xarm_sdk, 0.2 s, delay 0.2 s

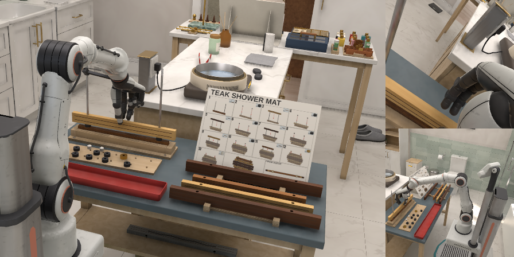R 699 63 120, -1 -2 -100, 100 1 -1, 32, tips 21 40 176, 34 93 178, 9 93 178, -14 57 91, -31 56 81. Base. Camera -881 -625 856, 88 23 -41, 28 -96 7
arm.set_servo_cartesian([698.5, 63.1, 119.6, -179.2, 1.1, 90.8])
arm.set_gripper_position(199)
arm.move_thumb(21.3, 39.6, 176.1)
arm.move_index(33.7, 93.1, 177.9)
arm.move_middle(9.3, 92.7, 177.7)
arm.move_ring(-14.0, 57.2, 91.5)
arm.move_little(-30.9, 55.9, 81.1)
base.move(0.0, 0.0, 0.0)

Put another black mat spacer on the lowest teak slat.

arm.set_servo_cartesian([689.1, 63.2, 151.1, -179.2, 1.1, 90.8])
arm.move_thumb(21.5, 39.2, 176.1)
arm.move_index(33.6, 92.6, 177.8)
arm.move_middle(9.3, 92.8, 177.7)
arm.move_ring(-14.0, 57.2, 93.5)
arm.move_little(-29.8, 55.9, 84.5)
base.move(-0.2, 0.1, 0.0)
